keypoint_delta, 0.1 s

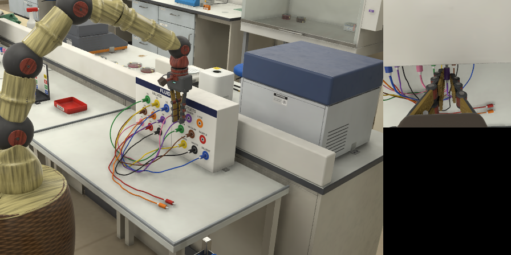R -15 696 1709, 4 100 4, 68 0 -73, 12. Base. Camera 889, 2 39 92, 100 -4 0

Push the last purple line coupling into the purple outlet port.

R505500504508499491492499508 B500500500
